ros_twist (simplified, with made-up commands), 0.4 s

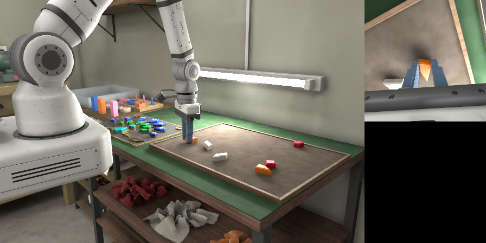R 484 62 31, 0 0 -100, 21 98 0, 23. Base. Camera -53 -733 355, 53 81 -27, 83 -55 -3

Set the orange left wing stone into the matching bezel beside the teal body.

twist: {linear: {x: -0.015, y: 0.036, z: 0.058}, angular: {x: -0.01, y: 0.00, z: 0.39}}
gripper: {position: 0.013}
cmd_vel: {linear: {x: 0.000, y: 0.000}, angular: {z: 0.000}}
